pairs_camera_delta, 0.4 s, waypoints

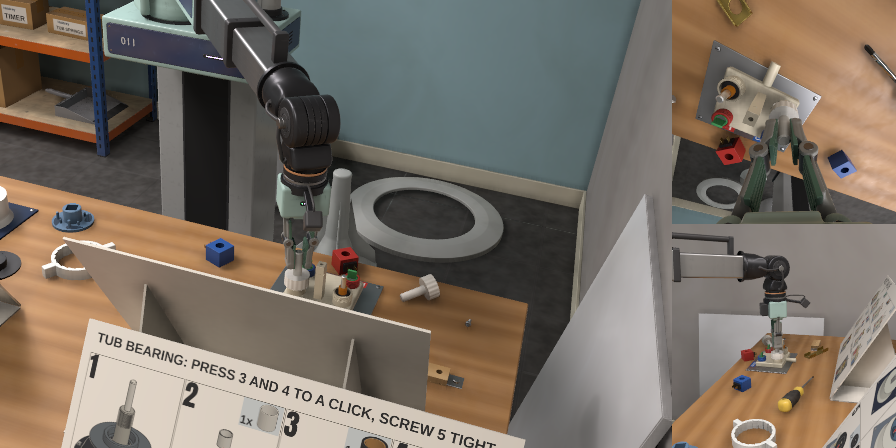R -58 50 1207, -9 85 51, -97 4 -23, 13. Base. Camera 752, 8 -85 -51

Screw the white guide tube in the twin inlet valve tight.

position x=+0 y=+0 z=+0 rotation rx=-1.8 ry=+18.3 rz=+11.0 grip=-13 | base forward=+0 left=+0 turn_left=+0.0
